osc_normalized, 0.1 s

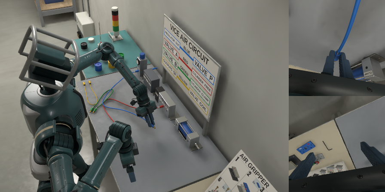R 306 -339 309, 14 0 -99, 0 100 0, 110. L 501 81 75, 23 -40 -89, 88 48 1, 13. Base. Camera 195 -1023 1269, 18 74 -65, 98 -22 1

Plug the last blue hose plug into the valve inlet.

[0.000, 0.000, 0.000, 0.000, 0.000, 0.000, -1.00, -0.001, 0.001, 0.006, 0.000, 0.000, 0.000, 1.00, 0.000, 0.000, 0.000]
